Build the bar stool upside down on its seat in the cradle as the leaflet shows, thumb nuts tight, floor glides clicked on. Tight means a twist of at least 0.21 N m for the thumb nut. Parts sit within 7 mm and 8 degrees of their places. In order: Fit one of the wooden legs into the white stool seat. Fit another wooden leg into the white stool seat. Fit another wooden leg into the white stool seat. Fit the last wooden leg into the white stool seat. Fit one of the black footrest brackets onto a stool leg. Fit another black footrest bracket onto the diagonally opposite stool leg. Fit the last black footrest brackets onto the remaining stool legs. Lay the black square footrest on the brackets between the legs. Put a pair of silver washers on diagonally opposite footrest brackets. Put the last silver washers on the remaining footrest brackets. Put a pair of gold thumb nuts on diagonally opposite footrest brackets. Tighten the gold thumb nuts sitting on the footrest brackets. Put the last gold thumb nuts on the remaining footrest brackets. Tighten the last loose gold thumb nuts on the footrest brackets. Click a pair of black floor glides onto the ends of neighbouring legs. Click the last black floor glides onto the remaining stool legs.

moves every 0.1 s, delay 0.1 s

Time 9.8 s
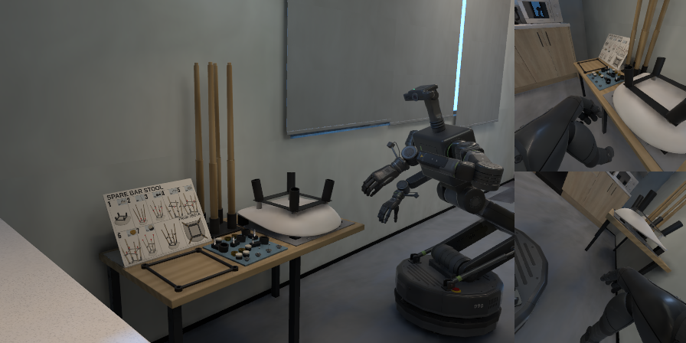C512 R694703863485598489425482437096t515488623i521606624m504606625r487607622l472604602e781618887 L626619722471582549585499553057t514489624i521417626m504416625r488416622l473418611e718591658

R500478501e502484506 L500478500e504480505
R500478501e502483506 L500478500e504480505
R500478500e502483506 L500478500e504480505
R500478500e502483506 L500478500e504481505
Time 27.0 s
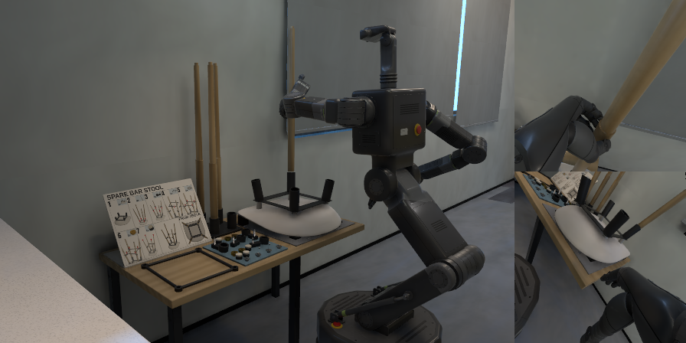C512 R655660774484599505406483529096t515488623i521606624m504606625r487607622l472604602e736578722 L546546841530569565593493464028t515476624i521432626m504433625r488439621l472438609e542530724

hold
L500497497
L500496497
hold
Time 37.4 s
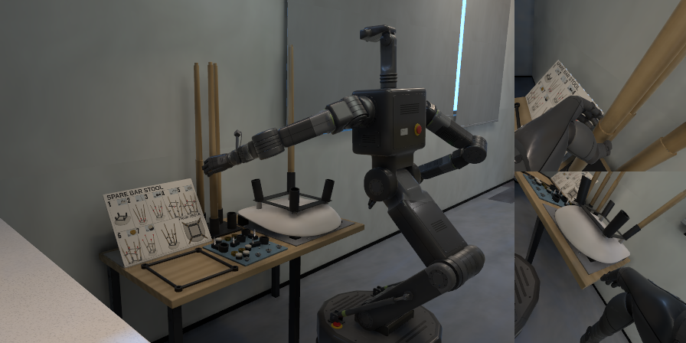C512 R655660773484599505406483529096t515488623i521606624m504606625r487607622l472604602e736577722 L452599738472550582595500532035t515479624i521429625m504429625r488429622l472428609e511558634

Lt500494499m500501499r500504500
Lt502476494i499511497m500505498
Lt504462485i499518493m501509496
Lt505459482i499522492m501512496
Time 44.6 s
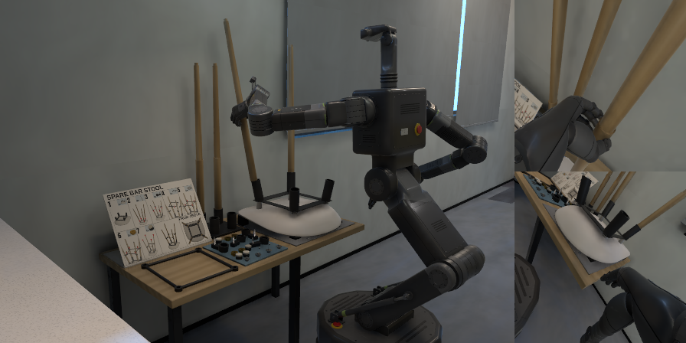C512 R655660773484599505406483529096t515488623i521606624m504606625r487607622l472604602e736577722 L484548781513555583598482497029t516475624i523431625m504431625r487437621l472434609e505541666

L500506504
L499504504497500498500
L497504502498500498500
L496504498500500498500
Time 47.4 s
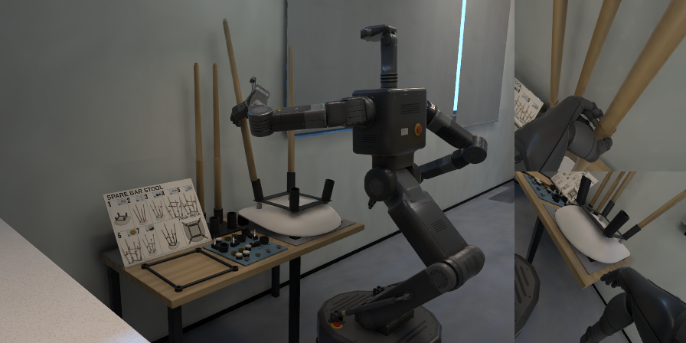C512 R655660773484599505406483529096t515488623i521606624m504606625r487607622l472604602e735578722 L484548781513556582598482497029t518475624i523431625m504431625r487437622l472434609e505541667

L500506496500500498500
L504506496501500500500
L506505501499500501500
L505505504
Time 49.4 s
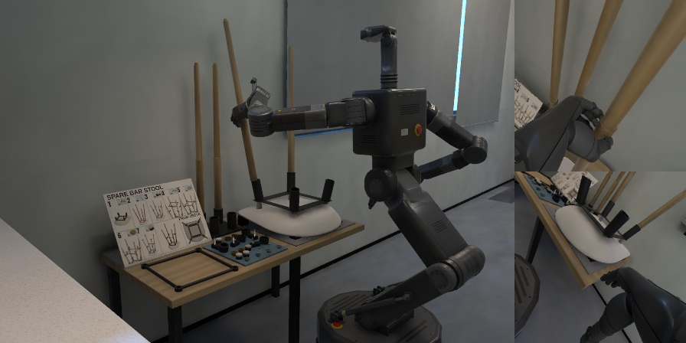C512 R655660773484599505406483529096t515488623i521606624m504606625r487607622l472604602e736578722 L485549781513554583598483496028t520474624i523430626m504431625r487437622l472434609e505541665

L500511504496500497500
L499507505
L498507503497500497500
L498508499499500497500
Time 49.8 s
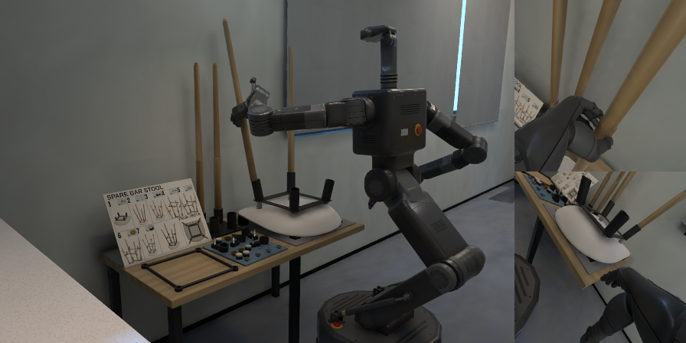C512 R655660773484599505406483529096t515488623i521606624m504606625r487607622l472604602e736578722 L484549781513556582598482497029t520474624i523430626m504431625r487438622l472434609e505541666

L500508496500500498500
L504507496501500500500
L506506501499500500500
L505506505498500500500
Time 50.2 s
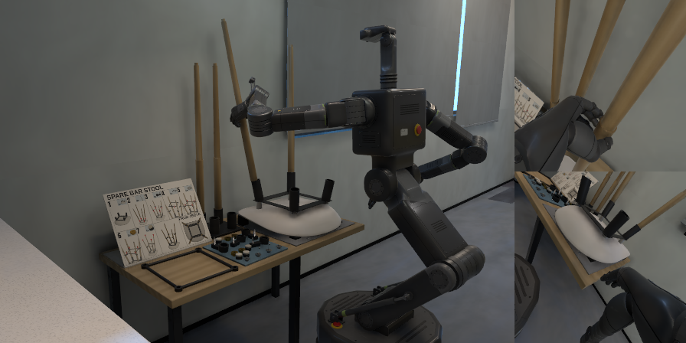C512 R655660773484599505406483529096t515488623i521606624m504606625r487607622l472604602e736578722 L484548780513555583598481497029t520474624i523430626m504431625r487437622l472434609e505541664

L502507505
L499508502498500498500
L498508501
hold
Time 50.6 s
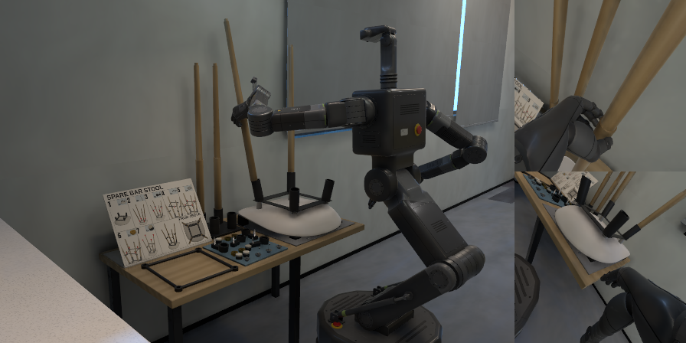C512 R655660773484599505406483529096t515488623i521606624m504606625r487607622l472604602e736578722 L485548781512556582598482497029t520474624i523430626m504431625r487437622l472434609e505541666

L500508502499501498500
hold
hold
L501511501
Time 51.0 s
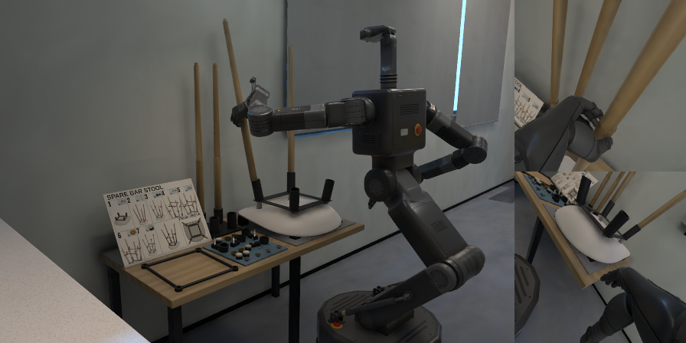C512 R655660773484599505406483529096t515488623i521606624m504606625r487607622l472604602e736578722 L484548781513555582598481497029t520474624i523430626m504431625r487437622l472434609e505541666

L502514501
L502517501
L502519502
L502519502
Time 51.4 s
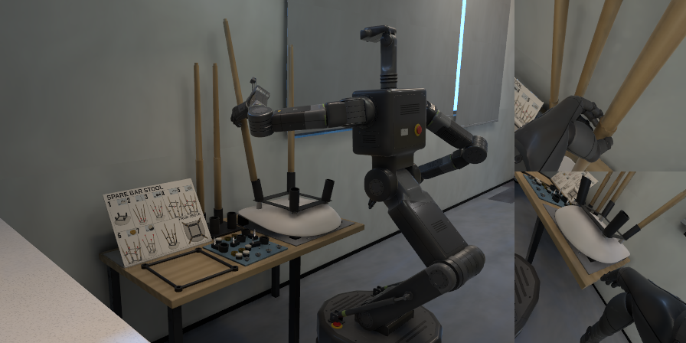C512 R655660773484599505406483529096t515488623i521606624m504606625r487607622l472604602e736578722 L485549781513555583598482496029t520474624i523430626m504431625r487438622l472434609e505542665

hold
hold
L500511502
L499505502e500496502
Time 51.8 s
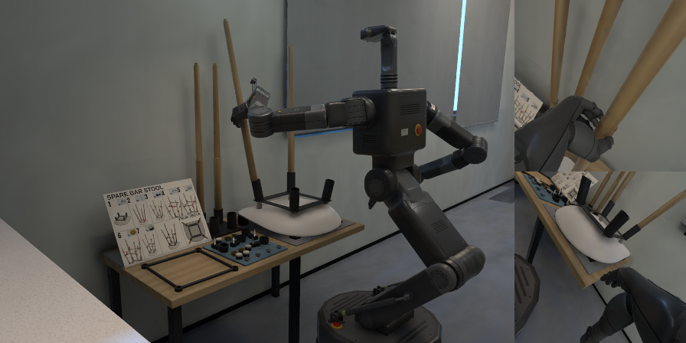C512 R655660773484599505406483529096t515488623i521606624m504606625r487607622l472604602e736578722 L485549781513554583598482496028t522474624i523430626m504431625r487438621l472434609e505542665

L498498503e500493503
L498493502e500493503
L499493501e500496502
Le500497500
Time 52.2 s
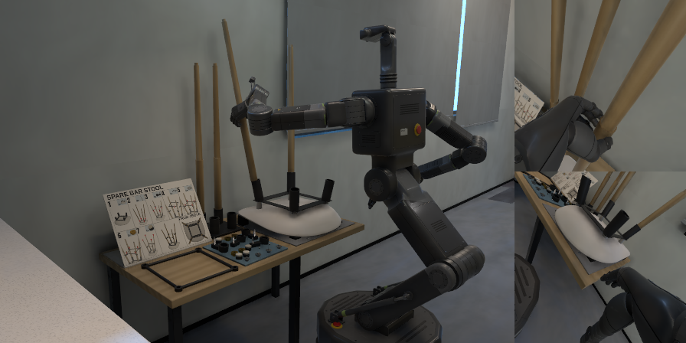C512 R655660774484599505406483529096t515488623i521606624m504606625r487607622l472604602e736578722 L484548781514557581598481497029t519474624i523430626m504431626r487437622l472434609e505540666

Lt502461482r501503499
hold
hold
hold
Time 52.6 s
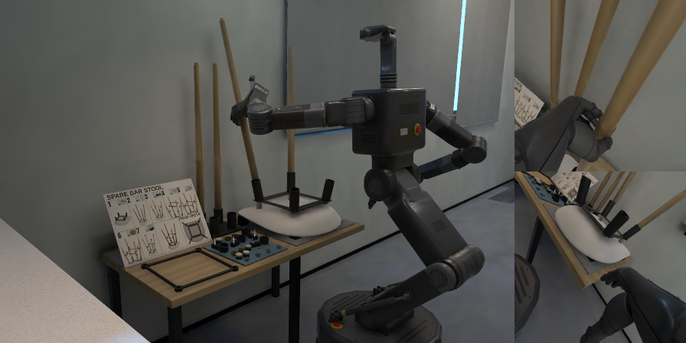C512 R655660773484599505406483529096t515488623i521606624m504606625r487607622l472604602e736577722 L484547781514556581598480497029t519474624i522430626m503430626r488438621l472434609e505539666

L500499497
L500499493
L500499491
L500499492
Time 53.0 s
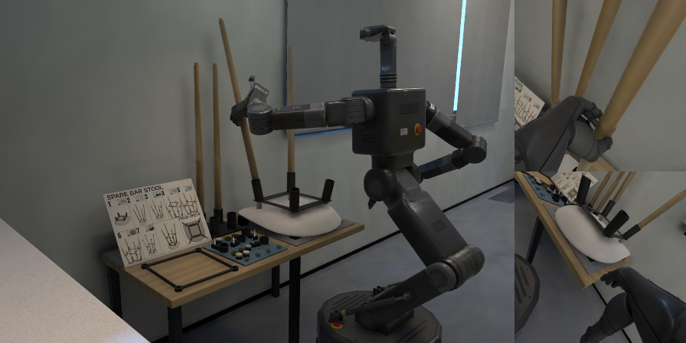C512 R655660774484599505406483529096t515488623i521606624m504606625r487607622l472604602e736577722 L484547780514556581598480497029t519474624i522430626m503431626r488438621l472434609e505539665

L499499495
Lt503460482m501514494r500502499
hold
hold
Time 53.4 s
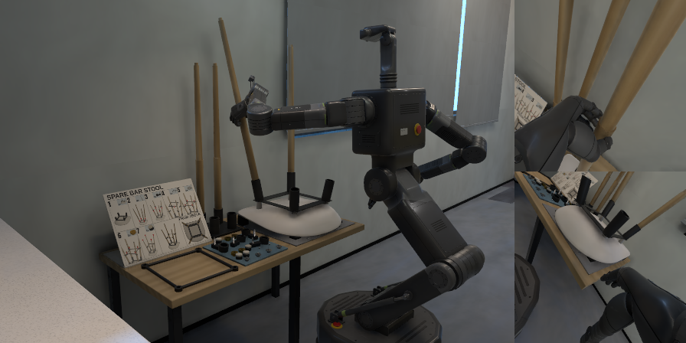C512 R655660773484599505406483529096t515488623i521606624m504606625r487607622l472604602e736577722 L484547778514556581598480497028t519474624i522430626m503431626r488438621l472434609e505539663

L501501500
L501504500
L501506500
L501505500
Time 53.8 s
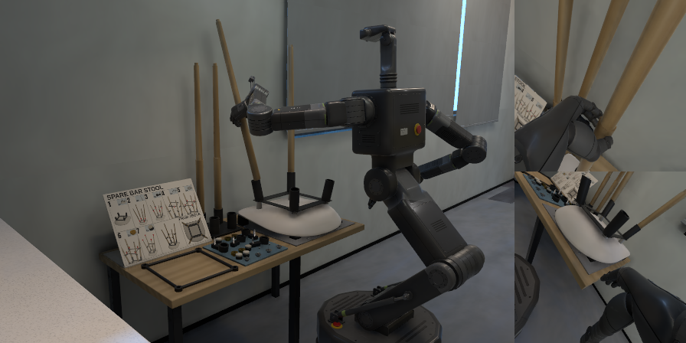C512 R655660773484599505406483529096t515488623i521606624m504606625r487607622l472604602e736577722 L484548778514556581598480497028t521473624i522429626m503431626r487439621l472434609e505540663

hold
hold
hold
L499499501
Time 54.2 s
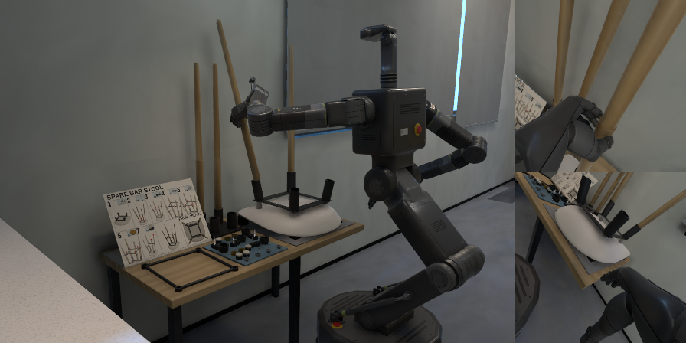C512 R655660773484599505406483529096t515488623i521606624m504606625r487607622l472604602e736577722 L484549778514556582598481497028t522473624i522429626m504431625r487439621l472434609e505540662

L498495501
L499494501
hold
hold
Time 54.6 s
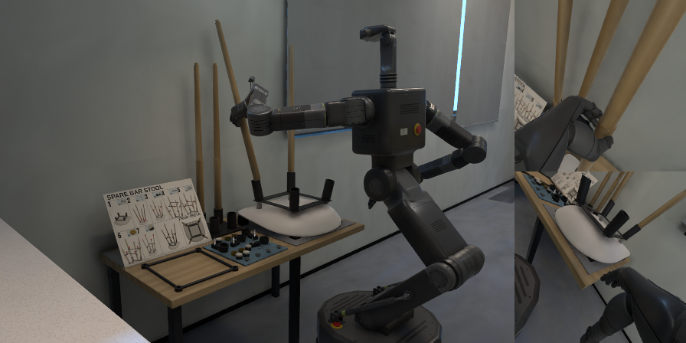C512 R655660774484599505406483529096t515488623i521606624m504606625r487607622l472604602e736577722 L484548778514556581598480497028t521473624i522429626m503431625r487439621l472434609e505540663

hold
hold
hold
hold
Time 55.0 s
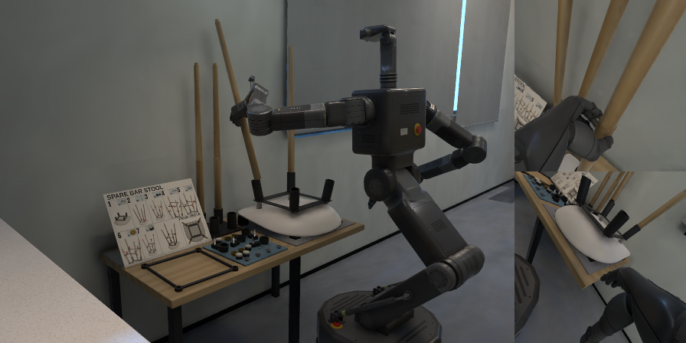C512 R655660773484599505406483529096t515488623i521606624m504606625r487607622l472604602e736577722 L484547778514556581598480497028t521473624i522429626m503431625r487439621l472434609e505540663

L500498501
L500498502500500501500
L500498502500500502500
L500498502
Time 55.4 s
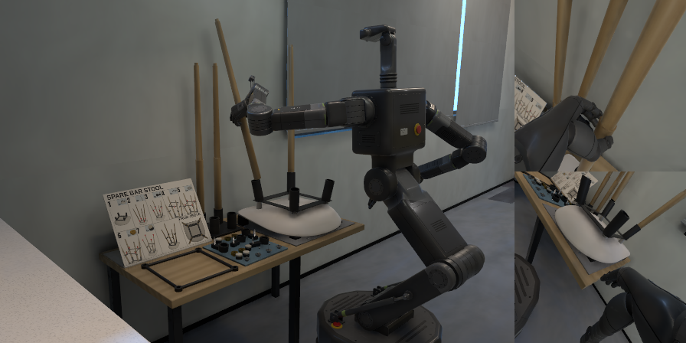C512 R655660773484599505406483529096t515488623i521606624m504606625r487607622l472604602e736577722 L484547779514556581598480497028t521473624i522429626m503431625r487439621l472434609e505540664

L501498502500500501500
L501498503500500501500
L501498503500500502500t501461482i498527491r500500501
L500498503
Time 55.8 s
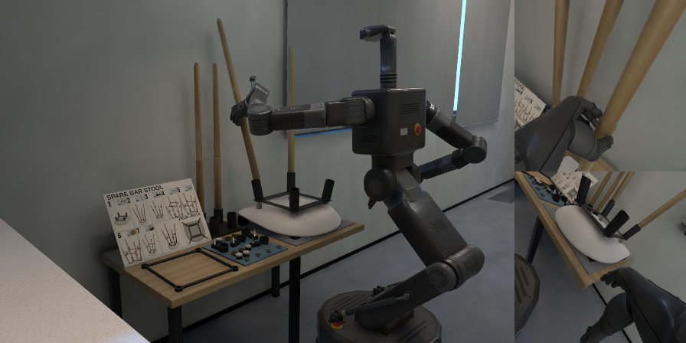C512 R655660773484599505406483529096t515488623i521606624m504606625r487607622l472604602e736577722 L484547780513557581598482497028t521473624i522429626m503431625r487439621l472434609e505540665

L500498502499500501500
L500498501499500501500r499496501
L501498501
Lr500499500
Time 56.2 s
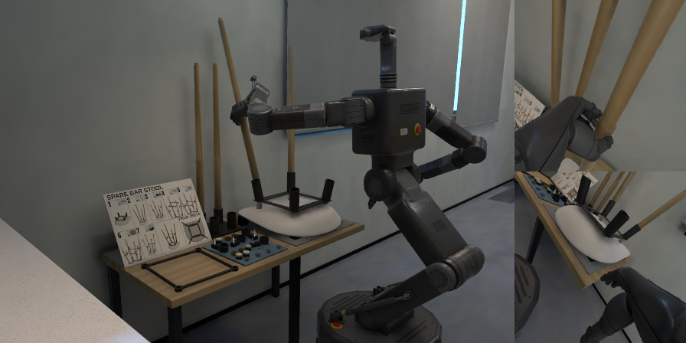C512 R655660773484599505406483529096t515488623i521606624m504606625r487607622l472604602e736577722 L484547781512558581599484497028t521473624i522429626m503431625r487438622l472434609e505539666

L500499500r501504498
hold
Li499527490r501504499
hold
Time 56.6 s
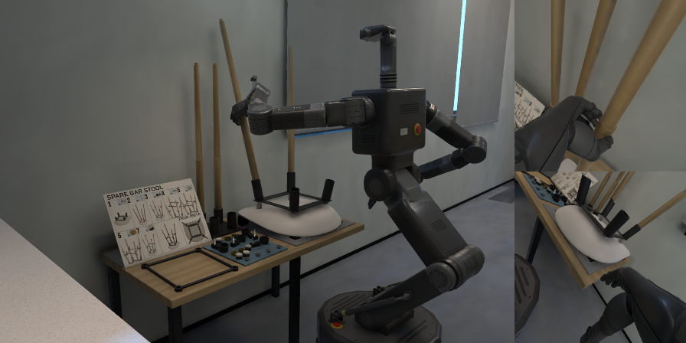C512 R655660773484599505406483529096t515488623i521606624m504606625r487607622l472604602e736577722 L484547781512558581599484497028t521473624i522429626m503431625r487438621l472434609e505539666

L499499503
L498500508r499500500
L498501509
hold
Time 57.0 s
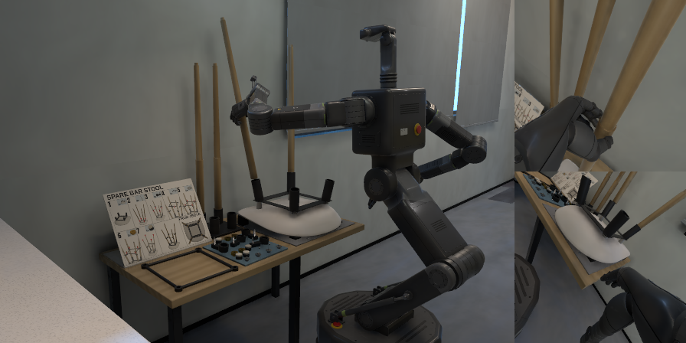C512 R655660773484599505406483529096t515488623i521606624m504606625r487607622l472604602e736577722 L484547782512558581599484497028t521473624i523429626m503431625r488440621l472434609e505540667

L500499501
hold
hold
hold
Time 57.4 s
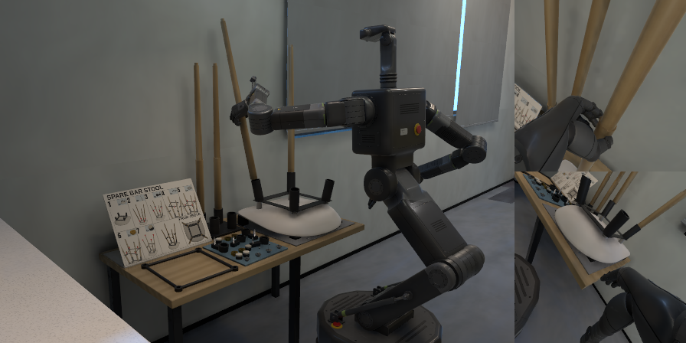C512 R655660774484599505406483529096t515488623i521606624m504606625r487607622l472604602e736577722 L484548784512558581599484497028t521473624i523429626m503431625r487439621l472434609e505540669

L500498500
hold
L499497499
hold
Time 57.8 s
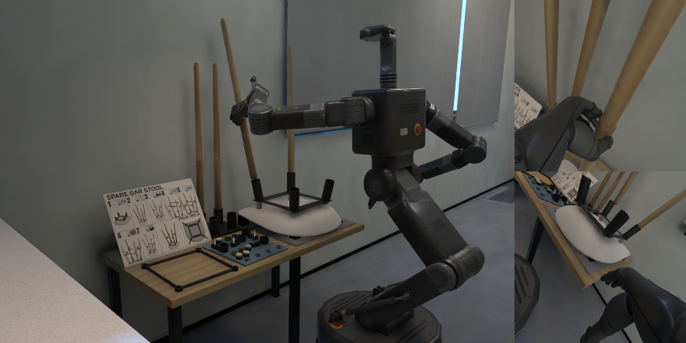C512 R655660774484599505406483529096t515488623i521606624m504606625r487607622l472604602e736577722 L484548784512558581599484497028t521473624i523429626m503431625r487439621l472434609e505540669

hold
hold
L502498495
L504498491
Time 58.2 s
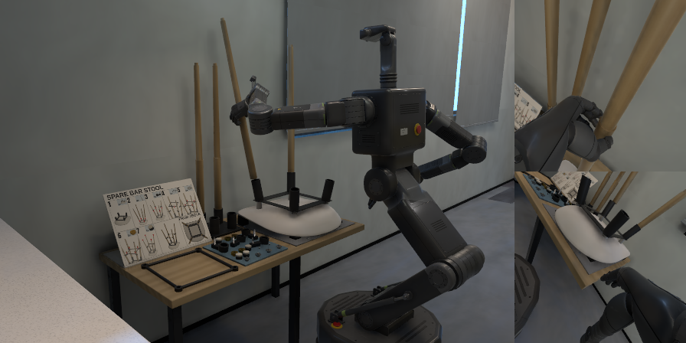C512 R655660773484599505406483529096t515488623i521606624m504606625r487607622l472604602e736577722 L483547784512558581599484497028t521473624i523429626m503431625r487439621l472434609e505540669

L505498488
L505498488
Le499498491
hold
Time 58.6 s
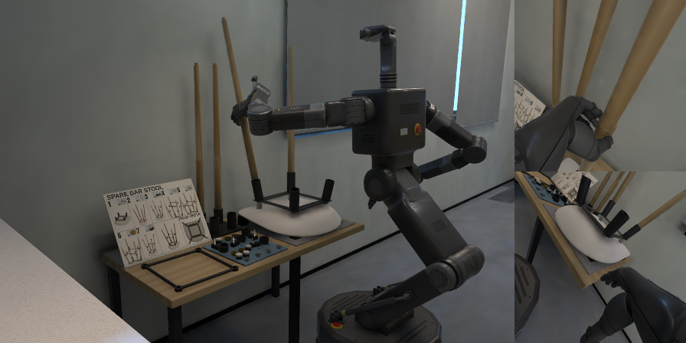C512 R655660773484599505406483529096t515488623i521606624m504606625r487607622l472604602e736577722 L485547779512558581599484497028t521473624i523429626m503431625r487439621l472434609e505540665

L500498500
hold
hold
L501501499
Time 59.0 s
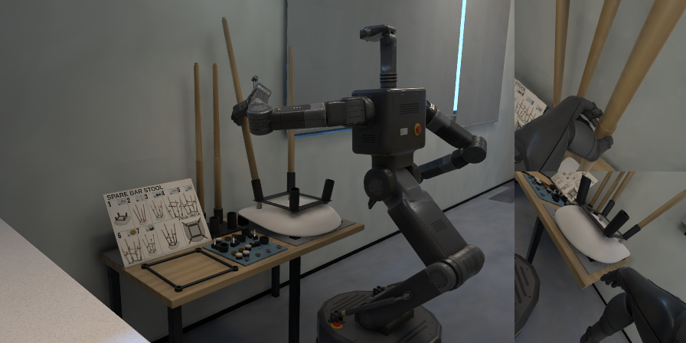C512 R655660774484599505406483529096t515488623i521606624m504606625r487607622l472604602e736577722 L485547779512558581599484497028t521473624i523429626m503431625r487439621l472434609e505539664

L501504499
L501506499
L501505500
hold
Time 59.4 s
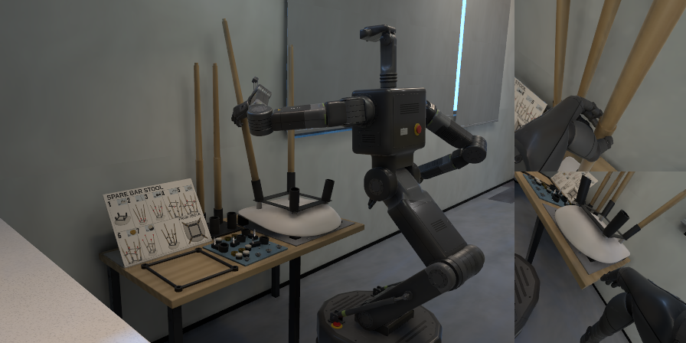C512 R655660773484599505406483529096t515488623i521606624m504606625r487607622l472604602e736577722 L486549779512558581599484497028t521473624i523429626m503431625r487439621l472434609e505540663

hold
hold
L498500504499500499500
L497502507498501499500
